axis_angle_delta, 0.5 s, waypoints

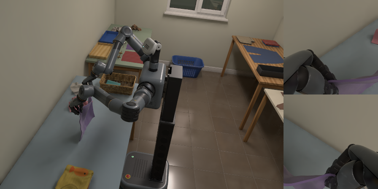R 498 69 1108, -15 9 -98, 99 -1 -16, 0, tips 17 43 122, 24 52 126, 6 42 122, -13 47 121. L 492 279 1091, -16 -14 -98, -99 1 16, 0, tips 17 -37 125, 24 -52 125, 6 -52 126, -13 -47 121. Base. Camera -18 1423 2098, 7 -82 -57, -98 -15 9

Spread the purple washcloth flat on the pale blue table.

right position: -4.3 -0.7 -3.1; rotation: -0.14 0.94 0.31 1.3; gripper: 0.0; thumb: 0.4 2.5 -1.3; index: -0.2 -2.1 -0.9; middle: 0.0 -0.3 -0.2; ring: 0.0 0.0 0.0
left position: -4.4 0.3 -3.3; rotation: -0.08 1.00 -0.02 1.1; thumb: 0.5 -3.6 -1.7; index: -0.2 2.0 -0.9; middle: 0.0 1.1 -0.6; ring: 0.0 0.0 0.0
base: 0.0 0.0 0.0
